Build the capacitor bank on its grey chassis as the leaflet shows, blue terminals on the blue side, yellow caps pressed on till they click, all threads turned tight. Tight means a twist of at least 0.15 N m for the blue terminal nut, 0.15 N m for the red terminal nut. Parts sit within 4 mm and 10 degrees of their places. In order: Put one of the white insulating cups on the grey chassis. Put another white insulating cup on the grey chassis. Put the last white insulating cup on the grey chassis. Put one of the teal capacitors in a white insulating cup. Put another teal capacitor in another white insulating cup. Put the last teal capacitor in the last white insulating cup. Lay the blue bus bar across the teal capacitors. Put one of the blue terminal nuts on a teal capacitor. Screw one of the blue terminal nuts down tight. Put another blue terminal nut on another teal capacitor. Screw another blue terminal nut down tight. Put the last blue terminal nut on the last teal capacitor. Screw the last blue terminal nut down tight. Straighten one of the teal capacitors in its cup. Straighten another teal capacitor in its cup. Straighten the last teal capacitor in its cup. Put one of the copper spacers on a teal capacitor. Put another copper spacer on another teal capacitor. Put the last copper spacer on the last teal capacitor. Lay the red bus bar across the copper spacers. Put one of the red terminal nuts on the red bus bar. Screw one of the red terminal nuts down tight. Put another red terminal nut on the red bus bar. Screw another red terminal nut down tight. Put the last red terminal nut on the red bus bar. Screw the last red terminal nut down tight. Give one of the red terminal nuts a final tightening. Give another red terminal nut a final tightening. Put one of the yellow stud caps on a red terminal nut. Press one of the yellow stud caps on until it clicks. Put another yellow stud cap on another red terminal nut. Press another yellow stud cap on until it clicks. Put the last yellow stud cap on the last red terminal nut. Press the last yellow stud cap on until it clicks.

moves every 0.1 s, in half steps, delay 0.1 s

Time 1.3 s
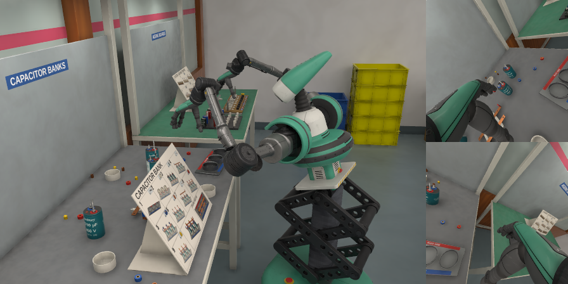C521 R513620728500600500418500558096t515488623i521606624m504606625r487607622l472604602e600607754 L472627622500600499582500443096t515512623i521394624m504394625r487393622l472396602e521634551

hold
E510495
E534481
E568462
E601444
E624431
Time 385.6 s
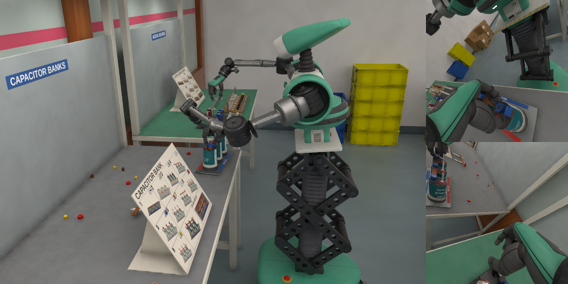C521 R504643801500600500413500450016t515525624i515569625m506544574r490540566l479539559e600592783 L495663667500600499418499443027t515474624i524432626m506432625r490460566l479461560e521621589

L500500497500476500500
L500498497500482500500
hold
hold
hold
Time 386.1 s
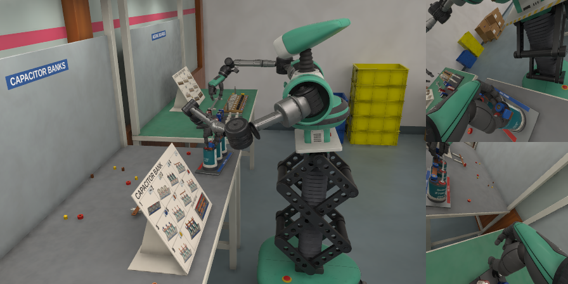C521 R504643801500600500413500450016t515525624i515569625m506544574r490540566l479539559e600592783 L495663666500600499426499432028t515474624i524432626m506432625r490460566l479461560e522622586

hold
L500502500501500499500
Lt500497500i500504500m500503500
L501502501t500495500i500507500m500505500
Lt500495500m500505500
L500500500t500495500i500501499m500505500
Lt500496500m500505500
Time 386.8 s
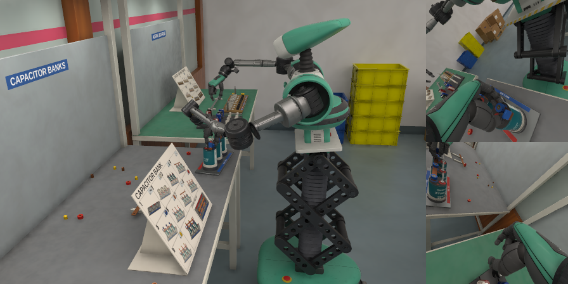C521 R504643801500600500413500450016t515525624i515569625m506544574r490540566l479539559e600592783 L495664666500600500426500432019t515470624i524437626m506436625r490460566l479461560e522622586

Lt500496500m500500499
Lt500496499i499504500m500503499
Lt501486495i499509498m500509496r500499498l500500498
Lt503477490i498514495m499514494r500500497
Lt503477491i498514495m499514494r500500497l501500497
Lt502480492i498512496m499513495r500500497
Lt502483494i498510497m500510496r500500497l501499498
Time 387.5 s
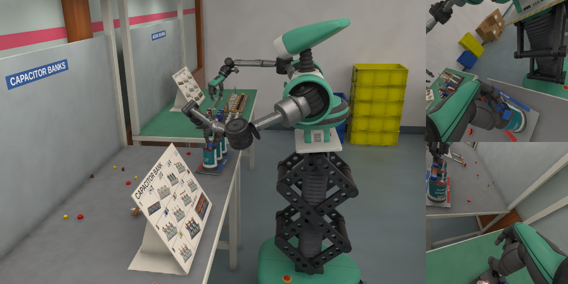C521 R504643801500600500413500450016t515525624i515569625m506544574r490540566l479539559e600592783 L495664666500600500426500432013t515466624i524438625m506438625r490460562l479461556e522622586

Lt502482493m500511495r500500497l500500498
Lt502483494m500510496r500500497l500500498
Lt502480492i498511496m500512495l500500498
Lt503477491i497513495m499513494r500499498l500499498
Lt503475489i497514495m499514493r500499498l500499498
L499500499500502500500
L500500500500512500500t502482494i498510497m500511496r499499498l500499499
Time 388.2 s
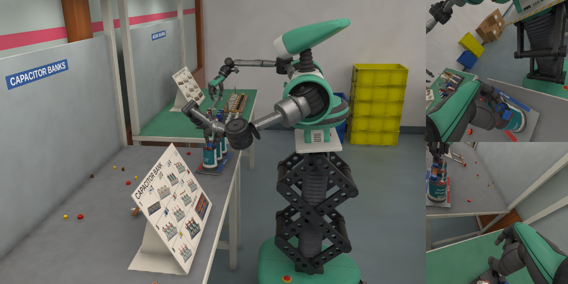C521 R504643801500600500413500450016t515525624i515569625m506544574r490540566l479539559e600592783 L495664666500600500426500432013t515466624i524438625m506438625r490459558l479460552e522622586

L500498500500526500500t502482493i498511496l500499499
L500498500501534501500t502483494i499510497m500510496r500499499
L499500499501534501500r500498499
L500500500500534500500t500481493i498512496m500510495
L501500499499536501500t499478492i498514496m500511495
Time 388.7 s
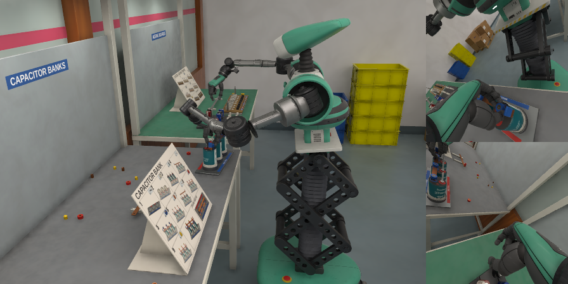C521 R504643801500600500413500450016t515525624i515569625m506544574r490540566l479539559e600592783 L495664667500600501413501452013t518466624i524437626m506439625r490457556l478458551e520621593

L500500497499536501500t498476490i497515495m500512495
L500500497500532500500t497474489i497516494m500512494
L500500497499522499500t495475489
Lm500511495
hold
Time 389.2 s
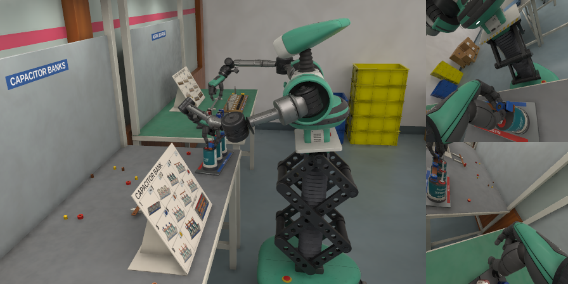C521 R504643801500600500413500450016t515525624i515569625m506544574r490540566l479539559e600592783 L495664667501600501403501474012t518465624i523436626m506440625r490457555l478458551e520619599

hold
L500500497500500500500
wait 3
Lt499485495i499511497m500506497
Lt500497499i500502499m500501499
Lt500501500i500499500m500499500
Lt500501500i499499500m500498500
Lt500502500i499498500m500498500
Lt500502500i500498500m500497500
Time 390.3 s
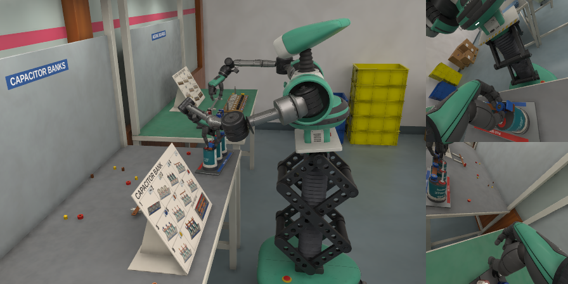C521 R504643801500600500413500450016t515525624i515569625m506544574r490540566l479539559e600592783 L495664667501600500403501475017t516467624i523433626m506439625r490457555l478458551e519619599

Lt499505500i500496500m500494500r500502502l500501502
Li500499499m501494500r500501503l500501503
Li500502499r500502507l501503504
L501498501t499502500m500499500l501501505
Lm500501500r500501503
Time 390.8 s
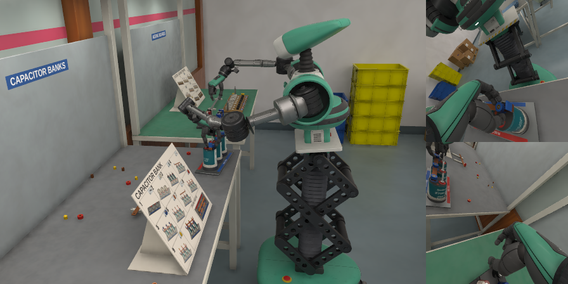C521 R504643801500600500413500450016t515525624i515569625m506544574r490540566l479539559e600592783 L495664667501600500403501475026t515473624i523433625m507432625r490459562l479461556e519619599

Lr500500502l500500503
Lr500500502
Lr500500502l500500502
Lr500500502
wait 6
L501500499499490501500t500501500i500499500m500499500
L502500496499480501500
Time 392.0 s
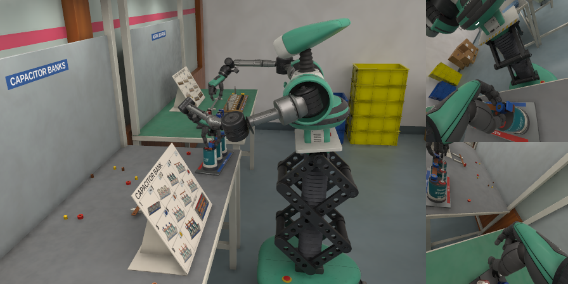C521 R504643801500600500413500450016t515525624i515569625m506544574r490540566l479539559e600592783 L495664667501600500403501475026t515473624i523433625m507433625r490460566l478461560e520619599

L502498496500474500500
L500498497500470500500
L501498499500468500500
L501500499500468500500
L501500499500468500500
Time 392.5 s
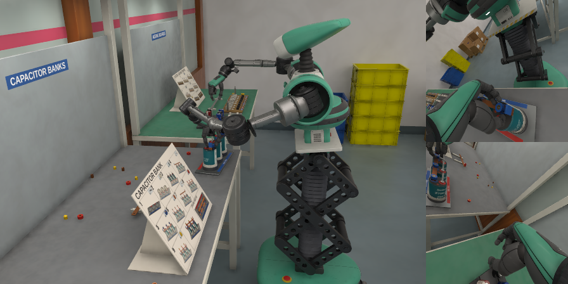C521 R504643801500600500413500450016t515525624i515569625m506544574r490540566l479539559e600592783 L495664666500600500413500451028t515474624i523432625m507432625r490460566l478461560e521622592

L500500497500468500500
L500498497501474501500
L500498497500480500500
L501498499500488500500
hold
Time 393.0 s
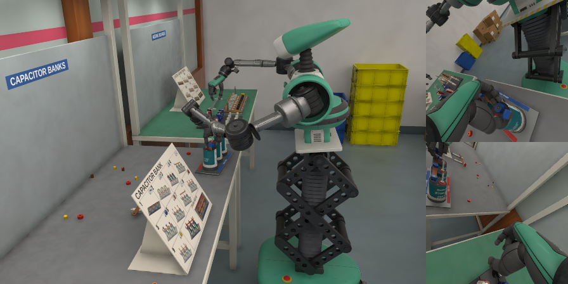C521 R504643801500600500413500450016t515525624i515569625m506544574r490540566l479539559e600592783 L495664666500600499426500433028t515474624i523432625m507432625r490460566l478461560e523624586

hold
hold
L500500500
L499500501500502500500t500498500i500501500m500502500
Lt500495500i500504500m500504500
L499500501m500504500
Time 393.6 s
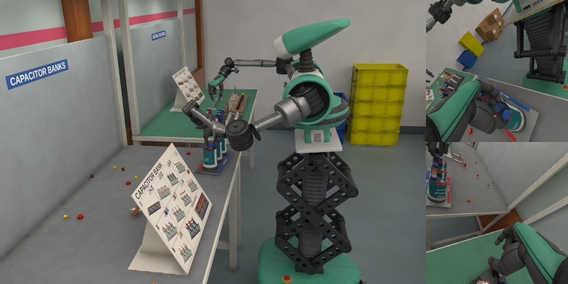C521 R504643801500600500413500450016t515525624i515569625m506544574r490540566l479539559e600592783 L495664666500600500426500433026t515474624i523433625m507433625r490460566l478461560e523624586

Lt500496500i500504500m500505500
Lt500497500i500499500m500505500
Lt500497500m500499500
Lt500497500
Lt500496500
Lt500496500
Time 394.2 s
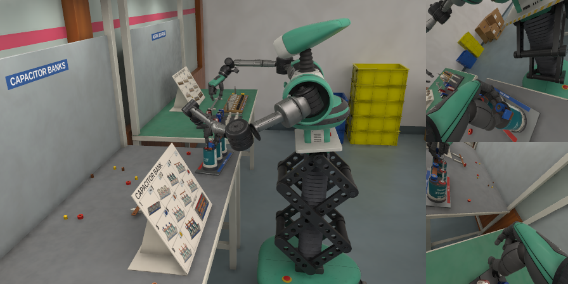C521 R504643801500600500413500450016t515525624i515569625m506544574r490540566l479539559e600592783 L495664666500600500426500433018t515467624i523434625m507435625r490460566l478461560e523624586

Lt501496499i500502500m499504499
Lt502486495i499508498m499509497r500500498l501500498
Lt503477490i499513496m499513494r500500497
Lt503475489i498513496m500513494r500500497l501500497
Lt503475489i498513496m500513495r500500497
Lr500500497l501500498
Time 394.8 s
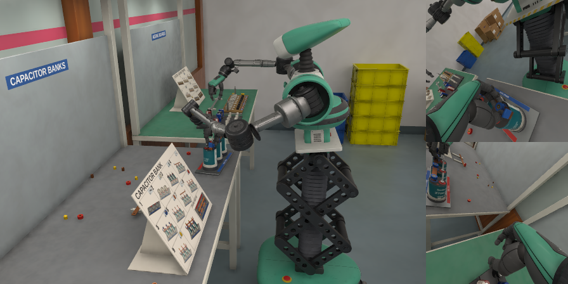C521 R504643801500600500413500450016t515525624i515569625m506544574r490540566l479539559e600592783 L495664666500600500426500433013t515464624i524436625m506437625r490460563l479461557e523624586

Lr500500497l500500498
Lr500500497l500500498
hold
Lt502475489r500499498l500499498
L500498500500502500500
L500498500500514500500
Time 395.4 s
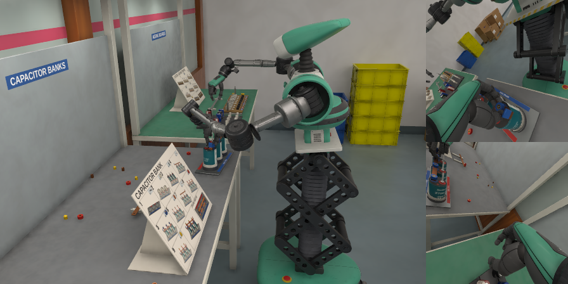C521 R504643801500600500413500450016t515525624i515569625m506544574r490540566l479539559e600592783 L495664666500600500426500433013t515464624i524436625m506437625r491459558l479460553e523624586

L500498500500526500500m499514494r499499498l500499498
L500500500500532500500
L500500500500534500500
L500500500500536500500i498514496m500512495r500498499
L501500499500536500500
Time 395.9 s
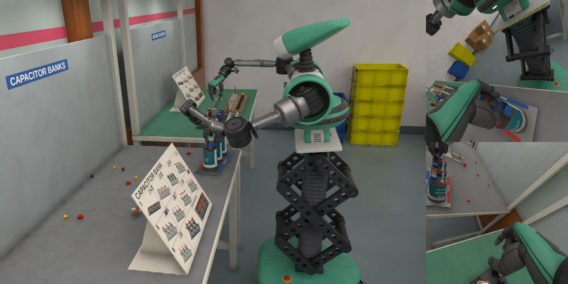C521 R504643801500600500413500450016t515525624i515569625m506544574r490540566l479539559e600592783 L495664667500600500412500452013t518464624i523435625m505438625r490458556l478459551e521622594

L501500499500534500500t497475489i498515495
L501500499499532501500
L500500497499522501500
Lt494475489m501509496
hold
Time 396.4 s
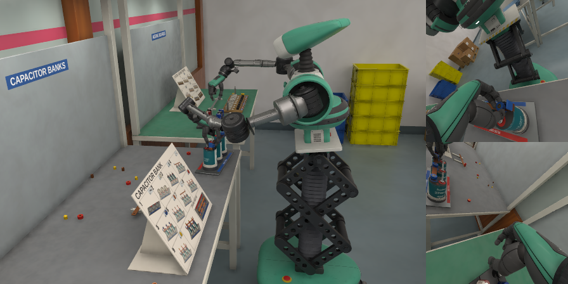C521 R504643801500600500413500450016t515525624i515569625m506544574r490540566l479539559e600592783 L495664667500600500403500475012t517464624i523434626m505440624r490457555l478459551e520620600

hold
L500500497500500500500
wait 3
Lt498479491i499515495m500507496
Lt499491497i500506499m500503499
Lt500501500i499500500m500499500
Lt500501500i499499500
Lt500501500i499498500m500498500
Lt500501500i500498500m500498500
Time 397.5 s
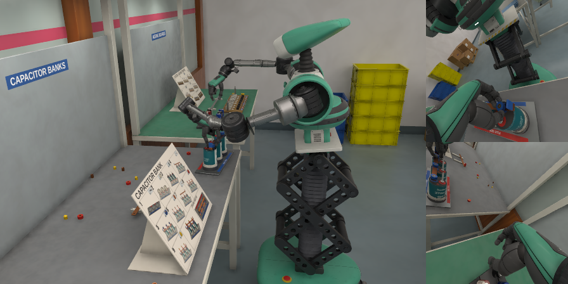C521 R504643801500600500413500450016t515525624i515569625m506544574r490540566l479539559e600592783 L495664667500600500403500475016t516466624i523431626m506438625r490457555l478459551e520620600

Lt500503500i500497500m500496500
hold
Li500500499m501497500
Li500503500m500499500
Li500503500m500501500
Lt500503500m500501500r500501502l501502502
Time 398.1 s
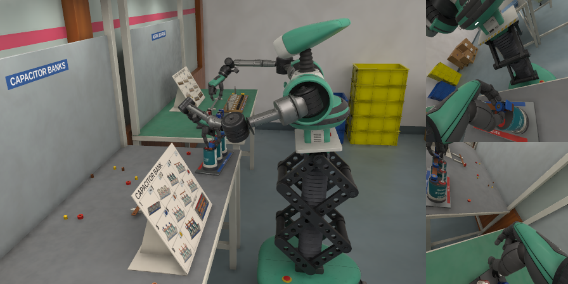C521 R504643801500600500413500450016t515525624i515569625m506544574r490540566l479539559e600592783 L495664667500600500403500475022t516469624i523431626m506433625r490457555l478459551e520620600

Lt499504500i501502500m500499500r500502506l501502505
Lm500499500r500502506
L500498500r500501504l500500503
hold
Ll500500501
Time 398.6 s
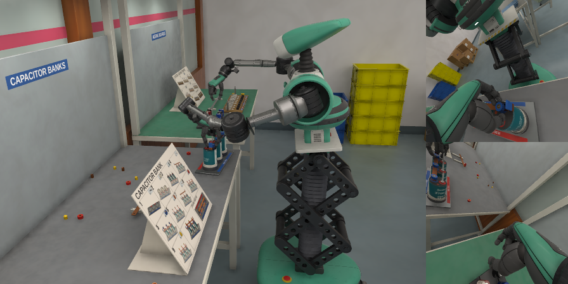C521 R504643801500600500413500450016t515525624i515569625m506544574r490540566l479539559e600592783 L495664667500600500403500475025t515473624i524433626m506433625r490459562l479461556e520620600

L500498500
L501480499e495482494
L501456499t500501500i499500499r500500501e491468490
L500446497500496500500m500499500r500500502l500500502e491468490
L501456499500490500500i500499500
L504466507500480500500r500500502
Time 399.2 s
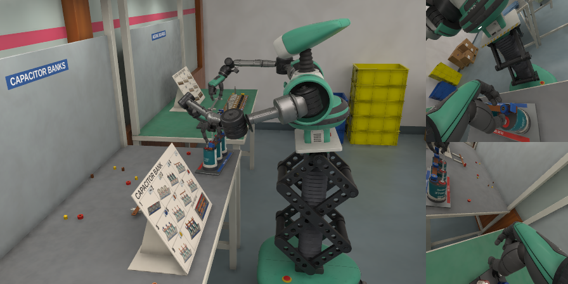C521 R504643801500600500413500450016t515525624i515569625m506544574r490540566l479539559e600592783 L495657667500600500403500474025t515473624i523433625m506433625r490459563l478461557e518616598

L506474516500470500500t500501500l501500501
L507482520499464499500r500501501
L510490523500462500500r500501501
L510494526500462500500
L508496525501460499500
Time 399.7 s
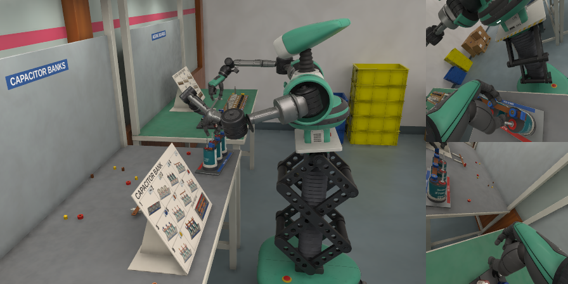C521 R504643801500600500413500450016t515525624i515569625m506544574r490540566l479539559e600592783 L496651671500600500413500451027t515474624i524432625m506432625r490460565l479461559e519615595

L508498525501460499500
L510500523500460500500e504504478
L510502523500462500500e504502478
L510502523500462500500
L510504523500462500500
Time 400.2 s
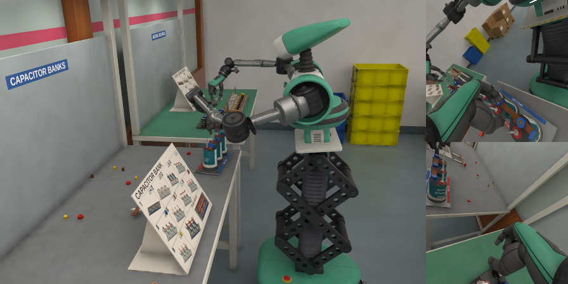C521 R504643801500600500413500450016t515525624i515569625m506544574r490540566l479539559e600592783 L499651678500600500438500422027t515474624i524432625m506432625r490460566l479461559e520617589

L510504523501460499500
L508506525501460499500
L507508523500460500500
L510512523500462500500
L510516523500464500500
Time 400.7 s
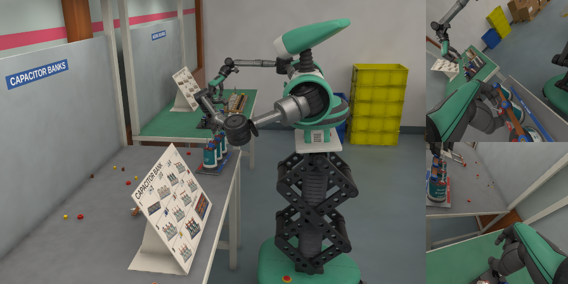C521 R504643801500600500413500450016t515525624i515569625m506544574r490540566l479539559e600592783 L501653684500600500468500405027t515474624i524432625m506432625r490460566l479461559e521619586

L506516519500470500500
L503514513501476501500
L502510506501486501500
hold
hold
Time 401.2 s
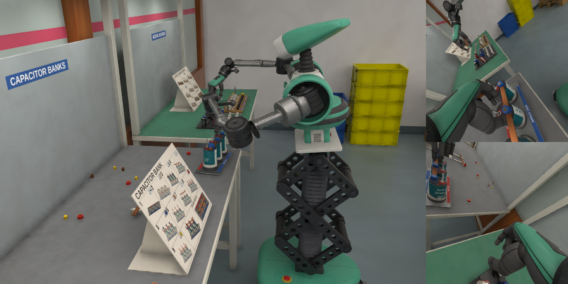C521 R504643801500600500413500450016t515525624i515569625m506544574r490540566l479539559e600592783 L502656687500600500488500401027t515474624i524432625m506432625r490460566l479461559e522621585

hold
L500508500
L501520499
L503526500499500499500
L500526500
L500524500e501502499
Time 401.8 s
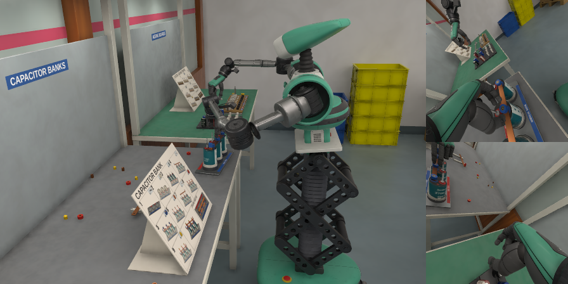C521 R504643801500600500413500450016t515525624i515569625m506544574r490540566l479539559e600592783 L502659687500600500489500401027t515474624i524432625m506432625r490460566l479461559e522622585

L500520500
L500510500
L500504500
hold
Lt500499500i500503500m500502500
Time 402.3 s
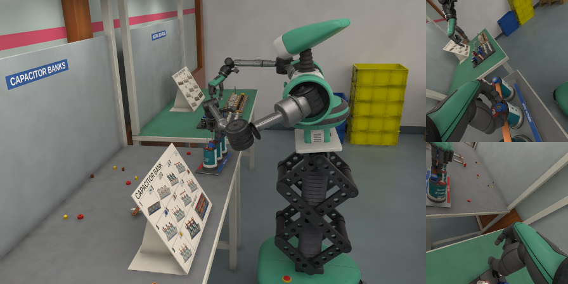C521 R504643801500600500413500450016t515525624i515569625m506544574r490540566l479539559e600592783 L502664687500600500489500401027t515474624i524432625m506432625r490460566l479461559e523623585

Lt500497500i500505500m500504500
Li500505500m500504500
Lt500497501i500500499m500504501
Lt500497500i500499499m500499500
Lt500496500i500499500m500499500
Lt500496500i500499500
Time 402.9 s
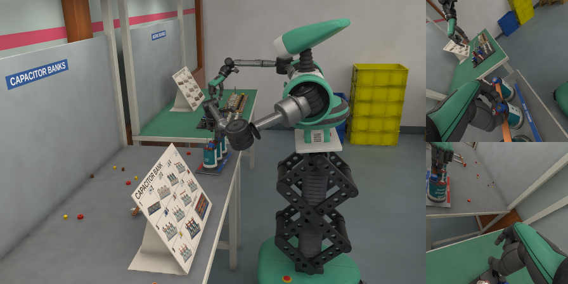C521 R504643801500600500413500450016t515525624i515569625m506544574r490540566l479539559e600592783 L502663688500600500489500401021t515470624i524434625m506435626r490460566l479461559e523623585

Lt500496500i500499500
Lt500496500
Lt500496500
Lt500496499i499502500m500503499
Lt501488496i499506499m500508497r500499498l500500498
Lt502481492i499510497m500511495r500500497
Lr500500497l501500497
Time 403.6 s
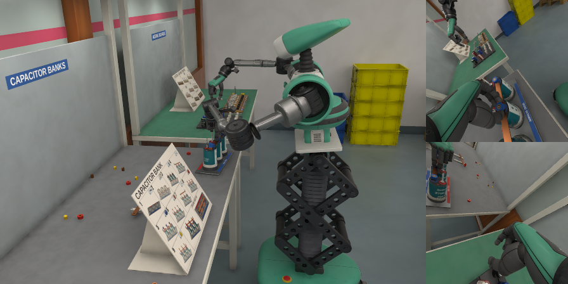C521 R504643801500600500413500450016t515525624i515569625m506544574r490540566l479539559e600592783 L502664687500600500489500401014t515464624i524434625m506436625r490460564l479461558e523623585

Lt502481492i499509497m499511496r500500497
Lt502481493r500500497l501499498
Li498509498r500500497l500500498
hold
Lr500499497l500500498
hold
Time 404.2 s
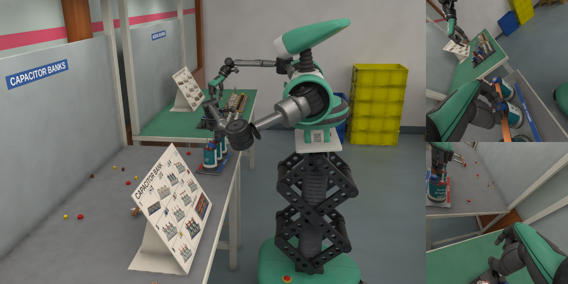C521 R504643801500600500413500450016t515525624i515569625m506544574r490540566l479539559e600592783 L502664687500600500489500401013t515464624i524435625m506437625r490460560l479461554e523623585

hold
L500500500500506500500r499499498l500499498
L500500500500516500500
L500498500500526500500
L500498500500530500500t501480492r500498499l500499499
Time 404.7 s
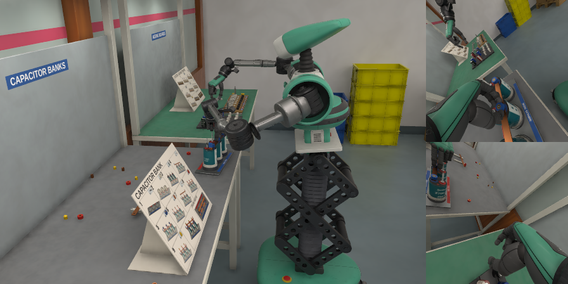C521 R504643801500600500413500450016t515525624i515569625m506544574r490540566l479539559e600592783 L502664687500600500484500401013t515464624i523435625m506437625r490459556l479459551e523623586

L500500500500530500500
L500498500500530500500t499481493m500508497
L501498499500530500500t499479491i499511496m500509496
L501500499500530500500t499476490i499513496m500510496
L501500499500530500500t499474488i499515495m500511495
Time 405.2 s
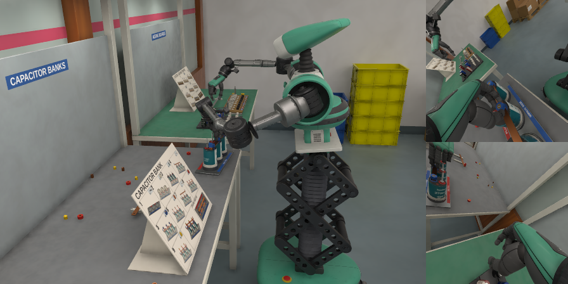C521 R504643801500600500413500450016t515525624i515569625m506544574r490540566l479539559e600592783 L502664687500600500459500409013t517464624i523434625m505438625r490457556l478458551e522623591

L501498499500530500500
L501498499500530500500t500475489
L503498500500530500500
L503498500500524500500
hold
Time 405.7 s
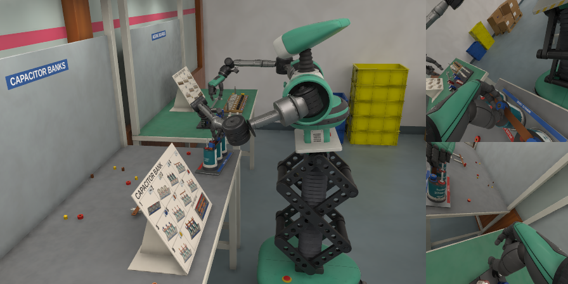C521 R504643801500600500413500450016t515525624i515569625m506544574r490540566l479539559e600592783 L501664688500600500435500424011t517462623i525434625m504439624r490457556l478458551e520622598

hold
Lt498476489i497516495m501509496
hold
Lt498487495i498508498m501505498
Lt501500500i501500500m499500500
Lt500501500i500499500m500499500
Lt500501500i500499500m500498500
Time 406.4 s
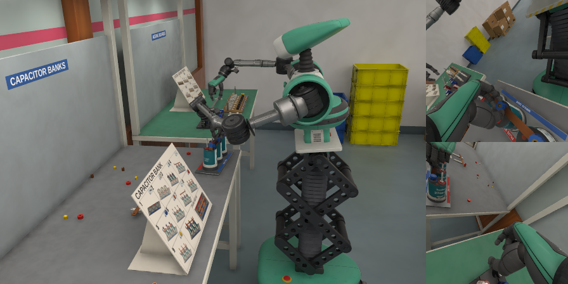C521 R504643801500600500413500450016t515525624i515569625m506544574r490540566l479539559e600592783 L501664688500600500433500426014t517464624i525433625m504439625r490457556l478458551e520622599

L503500497t500501500i500498500m500497500
Lt500502500i500497500m500497500
Li500498500m500497500
Lt500502499i500501499
Lt500501500i500503500
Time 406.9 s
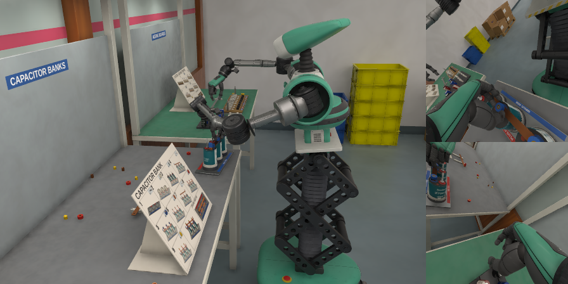C521 R504643801500600500413500450016t515525624i515569625m506544574r490540566l479539559e600592783 L502664688501600500433500426020t517467624i525430625m504434625r490457556l478458551e520622599

Li500503500
Lm500501499
Lm500501500
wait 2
L500498500500492500500i500499500m500500499
L500498500500482500500
L501498499500472500500
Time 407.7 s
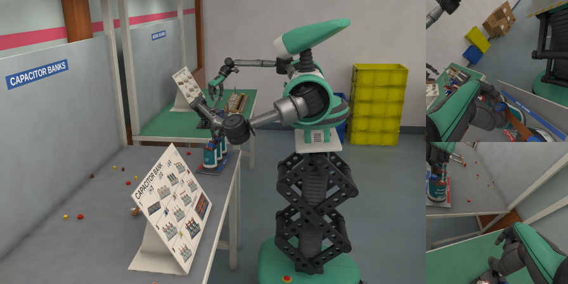C521 R504643801500600500413500450016t515525624i515569625m506544574r490540566l479539559e600592783 L502664688501600500435500424020t517468624i525433625m504434624r490457556l478458551e521622597

L501500499500468500500
L501500499500466500500t500503500m500500501r500501501l500501501
L501498499500466500500
L501498499500466500500t500502500
L501500499500468500500t499502500m501499500r500501502l500500502
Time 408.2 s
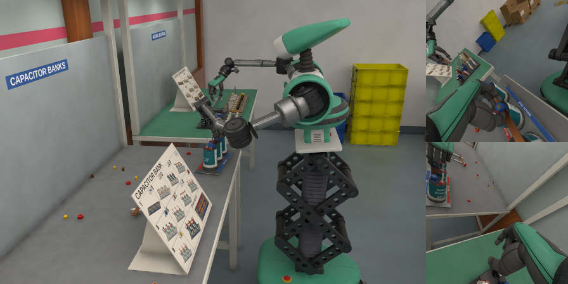C521 R504643801500600500413500450016t515525624i515569625m506544574r490540566l479539559e600592783 L502663687500600500457500410022t517470624i525432625m504434625r490458556l478459551e522624591

L501500499500468500500t499503500i499500500l501500503e503494476
L501498499500468500500m502499500r500501506l501501503
L501498499500472500500r500501504l501501505
L504500499500480500500t499501500m501499500
L501498499500488500500r500500502l500501502
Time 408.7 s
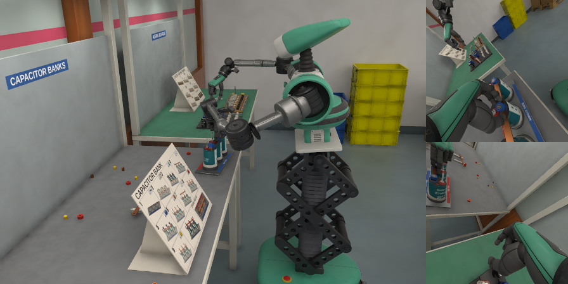C521 R504643801500600500413500450016t515525624i515569625m506544574r490540566l479539559e600592783 L502663687500600500483500401026t516473624i524432625m506433625r490459562l479460556e523623585

Lr500500502l500500501
Lr500500502l500500501
Lr500500502
L500500500
L500502503
L500504503499500501500t500499500i500502500m500502500r500500501l501500501
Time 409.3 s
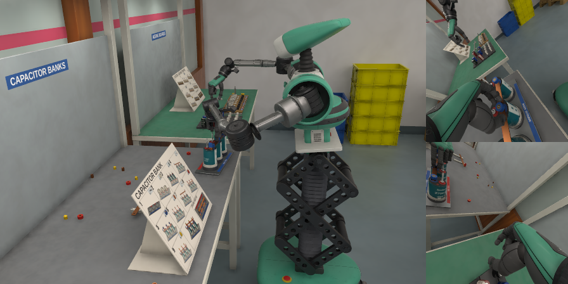C521 R504643801500600500413500450016t515525624i515569625m506544574r490540566l479539559e600592783 L502663687500600500489500401027t515474624i524432625m506432625r490460565l478461559e523623584

L500504503t500496500i500505500m500504500
Lm500504500
Li500505500m500504500
Lt500497500i500499500m500505500
Lm500499500
